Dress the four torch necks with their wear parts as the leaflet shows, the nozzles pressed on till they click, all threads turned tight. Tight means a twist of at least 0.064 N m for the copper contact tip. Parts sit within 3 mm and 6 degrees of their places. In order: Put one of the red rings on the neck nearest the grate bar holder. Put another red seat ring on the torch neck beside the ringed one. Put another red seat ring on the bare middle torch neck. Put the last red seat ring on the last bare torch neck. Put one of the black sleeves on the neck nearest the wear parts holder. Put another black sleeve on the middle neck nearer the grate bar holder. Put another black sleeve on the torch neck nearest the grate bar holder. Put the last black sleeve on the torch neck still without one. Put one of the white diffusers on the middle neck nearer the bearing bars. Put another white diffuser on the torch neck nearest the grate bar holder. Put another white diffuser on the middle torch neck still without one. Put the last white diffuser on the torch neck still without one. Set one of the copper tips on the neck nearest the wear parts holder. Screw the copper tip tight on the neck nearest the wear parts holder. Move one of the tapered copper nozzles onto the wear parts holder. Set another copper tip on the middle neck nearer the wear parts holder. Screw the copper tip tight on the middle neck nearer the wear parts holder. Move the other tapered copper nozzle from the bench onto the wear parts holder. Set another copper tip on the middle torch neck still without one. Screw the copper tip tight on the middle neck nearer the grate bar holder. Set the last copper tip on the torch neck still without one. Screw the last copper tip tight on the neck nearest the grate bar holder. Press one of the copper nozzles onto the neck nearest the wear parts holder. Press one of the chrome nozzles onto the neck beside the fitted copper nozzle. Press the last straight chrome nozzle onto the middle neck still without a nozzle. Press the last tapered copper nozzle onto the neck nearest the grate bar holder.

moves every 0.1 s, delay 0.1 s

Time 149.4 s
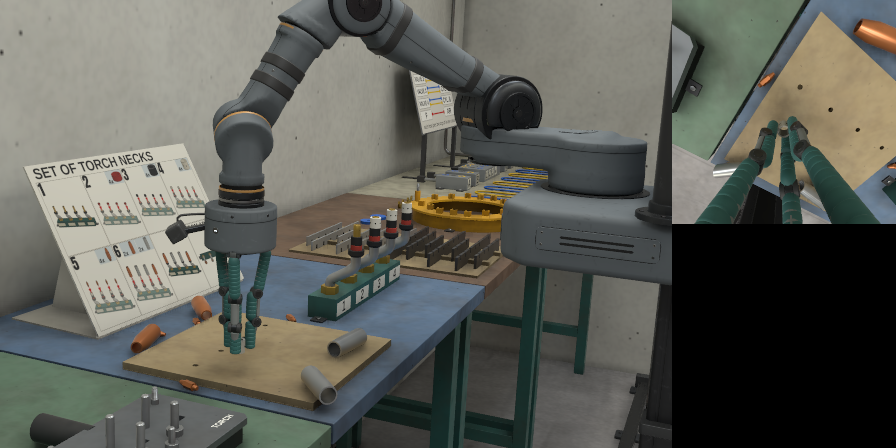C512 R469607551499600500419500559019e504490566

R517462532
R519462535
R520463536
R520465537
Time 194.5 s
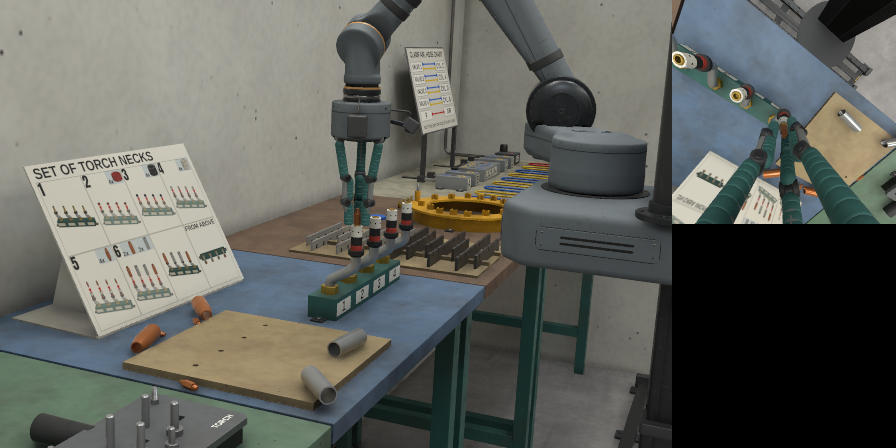C512 R510578625500600499586499450017e554465617

R500500500500447500500
R500500500500447500500
R500500500500451499500
R500500500500469499500
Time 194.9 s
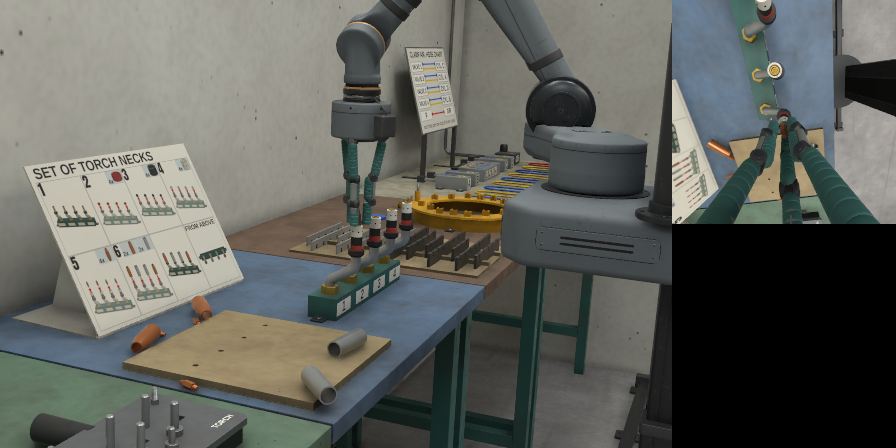C512 R510578625501600499596500527017e554465617

R500500500500489500500
hold
hold
hold
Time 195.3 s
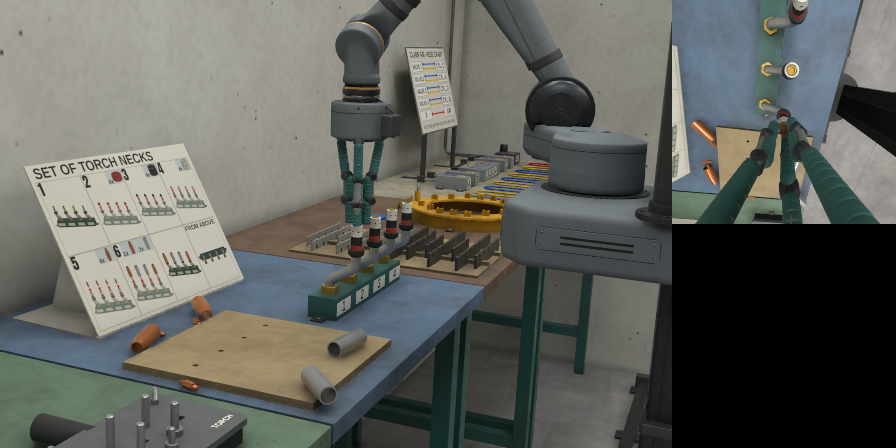C512 R510578625501600499590499544017e553465616

R499500500500500500483
hold
hold
hold
R500500500
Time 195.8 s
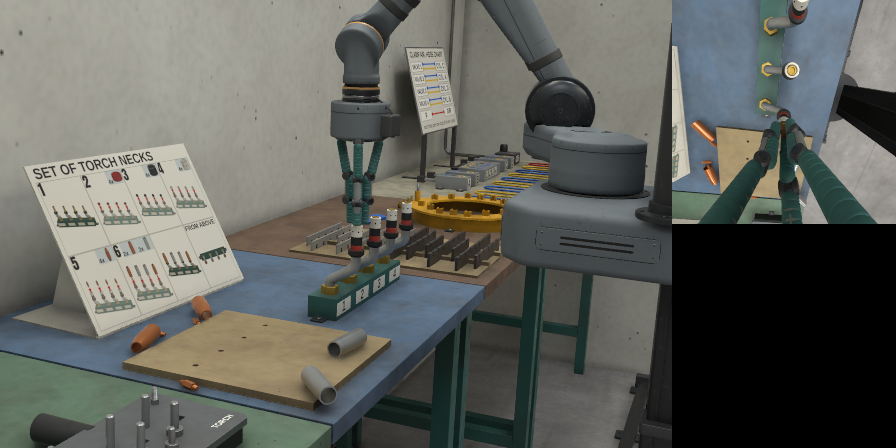C512 R510578625501600500590499544010e553465616

hold
R500500500500512500500e503502501
R500500500500533500500
R500500500500546500500
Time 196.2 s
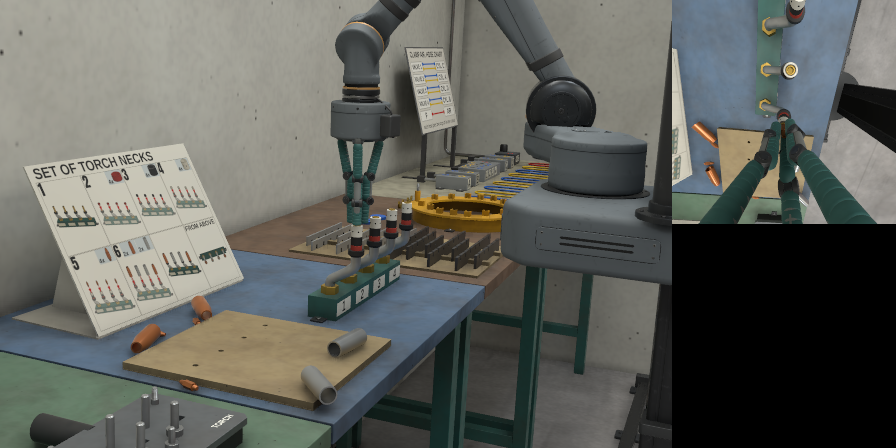C512 R510578625501600499593499538009e554465617

R500500500500550500500
R500500500500551500500
R500500500500551500500
R500500500500551500500
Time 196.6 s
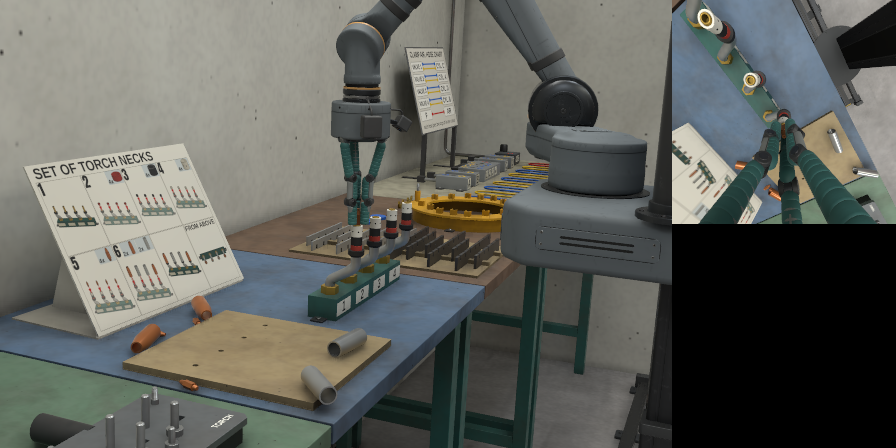C512 R510578625501600499594499466009e554465617

R500500500500551500500
R500500500500551500500
R500500500500551500500e501503501
R500500500500551500500
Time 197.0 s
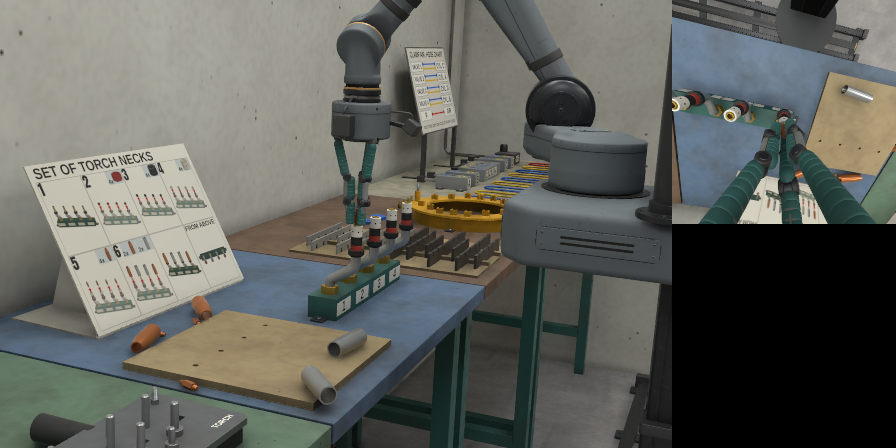C512 R510578625500600499543499410009e553465617

R500500500500551500500
R500500500500551500500
R500500500501551500500
R500500500500551500500
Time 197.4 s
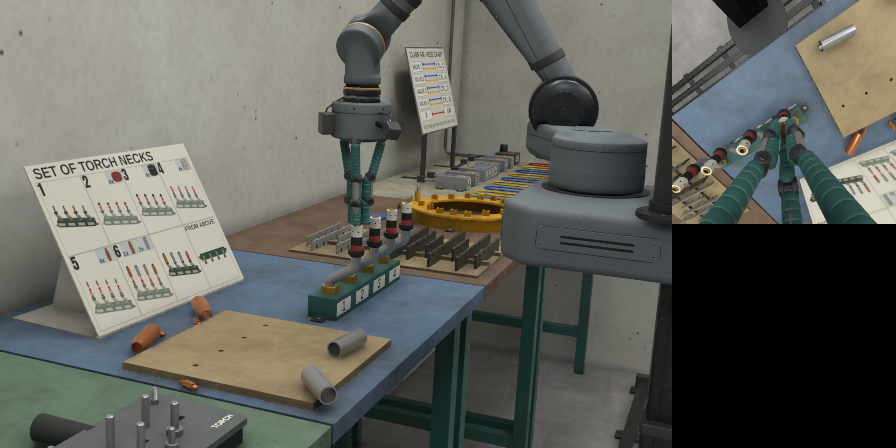C512 R510578625500600499468499405009e554465617

R500500500500552500500
R500500500500551500500
R500500500500551500500
R500500500500551500500
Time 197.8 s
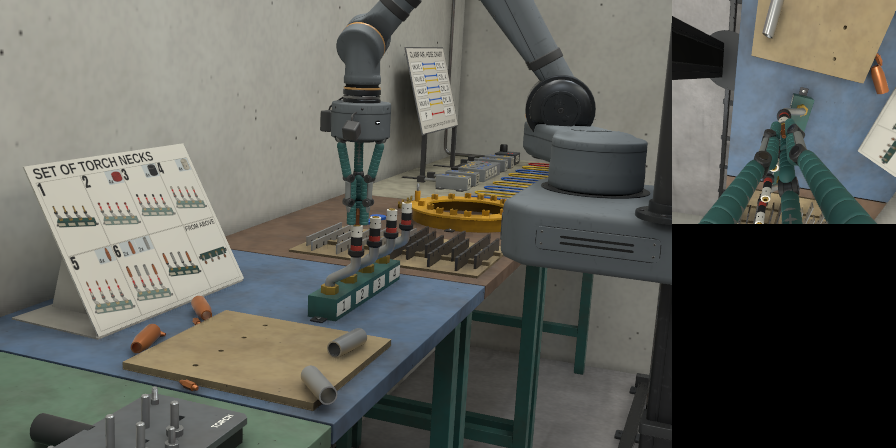C512 R510578625500600499411500455009e553465617

R500500500501551500500e501501499
R500500500501551499500
R500500500500551500500
R500500500500540500500
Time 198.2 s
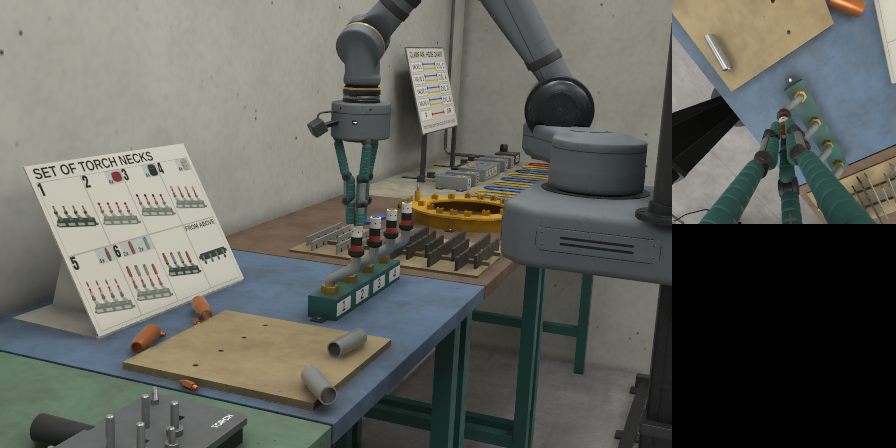C512 R510578625501600500405501530009e553465616

R500500500500520500500
hold
hold
R499500500500500500524
